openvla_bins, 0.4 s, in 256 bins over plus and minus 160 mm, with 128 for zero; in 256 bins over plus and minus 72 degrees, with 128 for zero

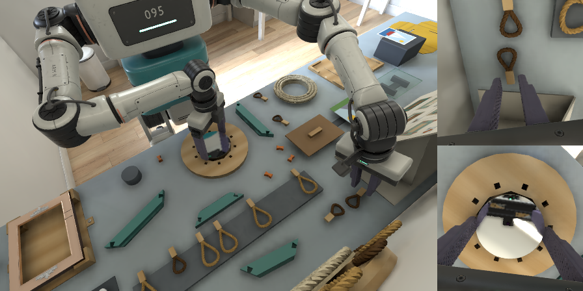R -17 -10 744, 11 60 79, 46 -74 49, 108. L 373 105 590, 36 57 74, -60 -46 65, 27. Base. Camera 1420, -11 -60 -79

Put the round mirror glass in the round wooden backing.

128 131 132 128 129 127 209 133 136 140 128 128 128 54 128 128 128
